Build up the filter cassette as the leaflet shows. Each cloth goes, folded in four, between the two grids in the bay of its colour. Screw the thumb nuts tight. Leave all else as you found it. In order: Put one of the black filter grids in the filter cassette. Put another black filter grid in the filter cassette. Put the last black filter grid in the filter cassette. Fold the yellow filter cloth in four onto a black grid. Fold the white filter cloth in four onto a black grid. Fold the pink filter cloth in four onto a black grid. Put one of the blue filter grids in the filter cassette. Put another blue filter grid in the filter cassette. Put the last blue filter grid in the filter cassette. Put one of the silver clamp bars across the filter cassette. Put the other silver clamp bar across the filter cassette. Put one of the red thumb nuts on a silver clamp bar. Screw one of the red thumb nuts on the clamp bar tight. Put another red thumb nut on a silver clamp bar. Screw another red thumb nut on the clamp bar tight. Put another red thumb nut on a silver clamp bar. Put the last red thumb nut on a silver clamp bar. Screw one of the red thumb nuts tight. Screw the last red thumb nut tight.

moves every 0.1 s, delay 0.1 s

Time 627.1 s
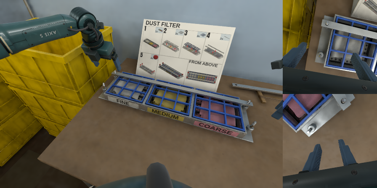C543 R619588324500600501576500565039e635542249 L465581386513594532593500464100e407531313 E506543

R534500470500507500500 L498500495
R533501470499506500500 L498500495
R533501470499506500500 L498500495
R533501469500506500500 L499500495
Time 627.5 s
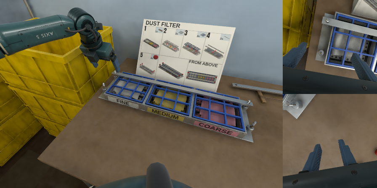C543 R634588311500600500582500558039e636539235 L464581385513594532593500464100e405531312 E506543

R532501468500506500500 L499500495
R531501467500506500500 L498500496
R531502466500506500500 L498500496
R530502465500506500500 L498500495
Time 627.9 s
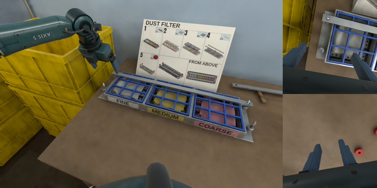C543 R647589297499600501586500550039e635535221 L463581383513594532593500464100e404531311 E506543

R530502465499506500500e495494474 L498500495
R529502464499506500500e494496475 L498500495
R529502464500506500500 L498500496
R528502463500506499500 L498500495
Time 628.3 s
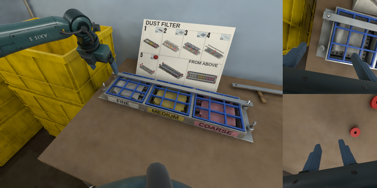C543 R659590282499600500590501543039e633532211 L463581380513594532593500464100e402531310 E506543

R528503462500506499500 L498500495
R527503462500506500500 L498500495
R527503461499506500500 L498500496
R527503460499506500500 L498500496
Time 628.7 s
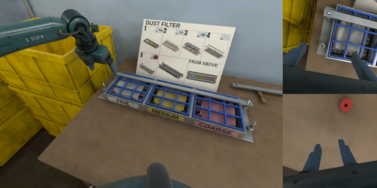C543 R670591266499600501594500534039e629529203 L462581378513594532593500464100e400531309 E506543

R526503460500506500500e494501486 L498500495
R526503460500506500500 L498500495
R525503459500506500500 L499501495
R524503458499506499500 L498501496
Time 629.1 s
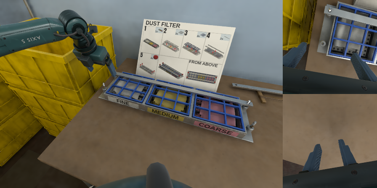C543 R681593249499600501597501526039e627529198 L461581377513594532593500464100e399531308 E506543

R523503458500506499500 L498500495
R523504459500506500500 L498500495
R522504461500506500500 L499500495
R518503466499505500500e499505499 L499500497
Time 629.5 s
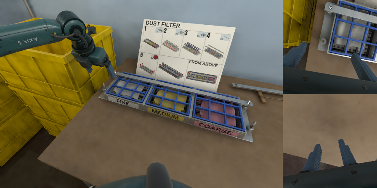C543 R691594231499600501598501517039e626529196 L460581375513594532593500464100e397531307 E506543

R514502472499504499500 L499500497
R510501481 L499500498
R506501488500501500500 L499500499
R503501495
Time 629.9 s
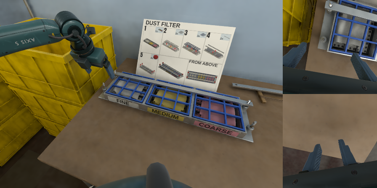C543 R696595221500600500599500513039e626531196 L460581374513594532593499464100e397531306 E506543

hold
hold
hold
B498498504
B491491517
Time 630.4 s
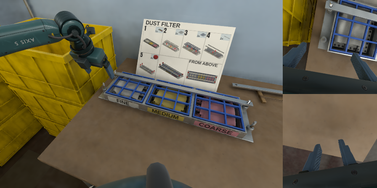C543 R696595220499600501599500512039e627531196 L460581373513594532593499464100e397531305 E506543

B481482535
B473474550
B470470557
R500500500 B471471555
